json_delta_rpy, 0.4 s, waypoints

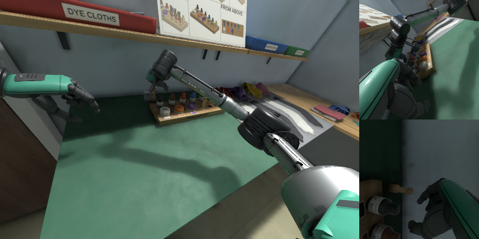R 746 -244 856, 37 -63 -68, 85 52 -1, 23, tips 15 21 124, 15 74 125, 7 43 74, -10 40 66, -22 39 60. L 580 35 867, 5 -43 -90, -11 89 -43, 21, tips 15 -22 124, 15 -71 125, 6 -44 75, -10 -40 66, -22 -39 59. Base. Head -28 20. Camera 246 -44 1105, 64 -44 -62, -44 -88 17

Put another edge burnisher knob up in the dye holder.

{"right": {"position": {"x": 60.2, "y": 18.9, "z": -24.4}, "rotation": {"roll": -0.1, "pitch": -0.4, "yaw": -0.1}, "thumb": {"thumb_x": 0.1, "thumb_y": -0.2, "thumb_z": 0.0}, "middle": {"middle_x": 0.0, "middle_y": 0.0, "middle_z": 0.1}, "ring": {"ring_x": 0.0, "ring_y": 0.0, "ring_z": 0.2}, "little": {"little_x": 0.4, "little_y": 0.1, "little_z": -0.7}}, "left": {"position": {"x": 0.0, "y": -0.1, "z": 0.0}, "rotation": {"roll": -0.1, "pitch": 0.1, "yaw": 0.0}, "grip": 0.22, "thumb": {"thumb_x": 0.1, "thumb_y": -0.6, "thumb_z": 0.0}, "index": {"index_x": -0.1, "index_y": 0.2, "index_z": 0.0}, "middle": {"middle_x": 0.0, "middle_y": 0.1, "middle_z": 0.0}, "ring": {"ring_x": -0.1, "ring_y": 0.0, "ring_z": 0.1}, "little": {"little_x": 0.2, "little_y": -0.5, "little_z": -0.2}}, "head": {"pan": 0.1, "tilt": 0.0}}
